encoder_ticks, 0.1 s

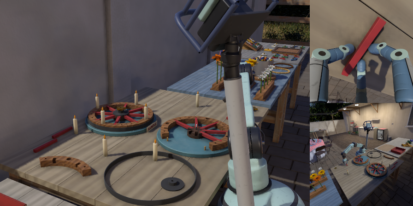R joints 75 53 56 12 68 10, 158 -638 15, 1 0 -100, 2 -100 0, 31, tips 0 -24 146, 20 12 146, -21 12 146. Torso joints 158. Base. Camera -299 1152 753, 46 -82 -34, -87 -49 1
2898,2651,2684,2185,2826,2162,31,0,-24,146,20,12,146,-21,12,146,158,0,0,2048

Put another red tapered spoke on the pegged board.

2898,2652,2683,2185,2827,2162,23,0,-20,146,16,10,146,-17,10,146,158,0,0,2048
